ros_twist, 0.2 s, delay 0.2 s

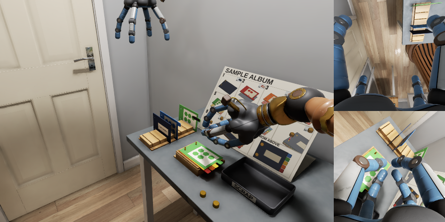R 583 158 134, -19 80 -57, 98 17 -8, 22, tips 0 -21 179, 20 0 179, 0 21 179, -20 0 179. L 589 582 392, -1 0 -100, 64 -77 0, 195, tips 0 110 179, 110 0 179, 0 -110 179, -110 0 179. Base. Camera 122 -224 496, 53 72 -45, 80 -60 0

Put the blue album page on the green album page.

right_twist: {linear: {x: -0.007, y: 0.096, z: 0.008}, angular: {x: 0.17, y: -0.63, z: 0.18}}
right_gripper: {position: 0.022}
right_thumb: {thumb_x: 0.000, thumb_y: 0.000, thumb_z: 0.000}
right_index: {index_x: 0.000, index_y: 0.000, index_z: 0.000}
right_middle: {middle_x: 0.000, middle_y: 0.000, middle_z: 0.000}
right_ring: {ring_x: 0.000, ring_y: 0.000, ring_z: 0.000}
left_twist: {linear: {x: 0.000, y: 0.000, z: 0.000}, angular: {x: 0.00, y: 0.00, z: 0.00}}
left_gripper: {position: 0.195}
left_thumb: {thumb_x: 0.000, thumb_y: 0.000, thumb_z: 0.000}
left_index: {index_x: 0.000, index_y: 0.000, index_z: 0.000}
left_middle: {middle_x: 0.000, middle_y: 0.000, middle_z: 0.000}
left_ring: {ring_x: 0.000, ring_y: 0.000, ring_z: 0.000}
cmd_vel: {linear: {x: 0.000, y: 0.000}, angular: {z: 0.00}}
